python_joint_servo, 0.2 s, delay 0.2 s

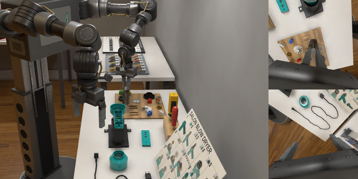R joints 109 20 -136 50 -70 39 -148, 670 -368 350, 0 0 -100, 100 -5 0, 110. L joints 95 32 -122 123 -62 -12 -86, 408 230 176, 0 0 -100, -99 -11 0, 16. Torso joints 855. Base. Camera 1304 -1054 900, -50 76 -43, 83 56 2
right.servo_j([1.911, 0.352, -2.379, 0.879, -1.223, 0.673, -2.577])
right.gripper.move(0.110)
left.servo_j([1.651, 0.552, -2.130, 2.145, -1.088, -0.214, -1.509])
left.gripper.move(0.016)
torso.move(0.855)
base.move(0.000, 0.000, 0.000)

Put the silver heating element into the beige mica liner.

right.servo_j([1.918, 0.351, -2.381, 0.879, -1.229, 0.678, -2.580])
left.servo_j([1.794, 0.390, -2.037, 2.105, -1.139, -0.012, -1.357])
left.gripper.move(0.010)
torso.move(0.851)
